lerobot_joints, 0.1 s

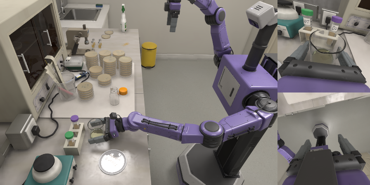R joints 160 7 34 48 89 162 130, 460 -168 1309, 0 0 -100, 0 -100 0, 94. L joints 83 25 88 50 6 35 71, 855 246 939, 96 8 -26, 9 -100 0, 94. Torso joints 659. Camera 677 847 1655, -5 -78 -62, -100 3 3
{"right_j1.pos": 159.8, "right_j2.pos": 6.9, "right_j3.pos": 34.1, "right_j4.pos": 47.7, "right_j5.pos": 88.9, "right_j6.pos": 161.9, "right_j7.pos": 129.6, "right_grip.pos": 100, "left_j1.pos": 83.1, "left_j2.pos": 25.3, "left_j3.pos": 87.9, "left_j4.pos": 50.3, "left_j5.pos": 6.0, "left_j6.pos": 35.3, "left_j7.pos": 70.5, "left_grip.pos": 100, "t1.pos": 659.2}

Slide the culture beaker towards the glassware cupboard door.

{"right_j1.pos": 159.8, "right_j2.pos": 6.9, "right_j3.pos": 34.1, "right_j4.pos": 47.7, "right_j5.pos": 88.9, "right_j6.pos": 161.9, "right_j7.pos": 129.6, "right_grip.pos": 100, "left_j1.pos": 83.2, "left_j2.pos": 25.3, "left_j3.pos": 87.9, "left_j4.pos": 50.3, "left_j5.pos": 6.2, "left_j6.pos": 35.3, "left_j7.pos": 70.4, "left_grip.pos": 57, "t1.pos": 659.2}
